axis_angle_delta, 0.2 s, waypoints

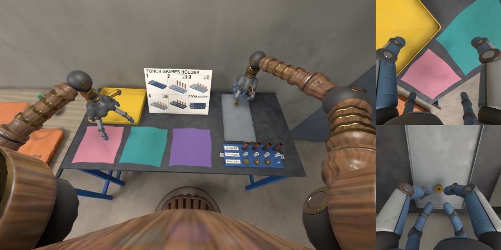R 794 -336 95, -1 0 -100, 71 71 -1, 45, tips 0 -32 179, 32 0 179, 0 32 179, -32 0 179. L 528 442 168, 0 0 -100, 0 -100 0, 195, tips 0 110 179, 110 0 179, 0 -110 179, -110 0 179. Base. Camera 106 4 848, 51 2 -86, 3 -100 0

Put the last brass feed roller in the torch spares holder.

right position: 1.3 0.6 -5.0; rotation: -0.29 -0.95 -0.08 0.8; gripper: 4.5; thumb: 0.0 0.0 0.0; index: 0.0 0.0 0.1; middle: 0.0 0.0 0.0; ring: -0.1 0.0 0.0
left position: -0.1 -0.1 0.0; rotation: -0.10 -0.99 -0.05 0.1
base: 0.0 0.0 0.0
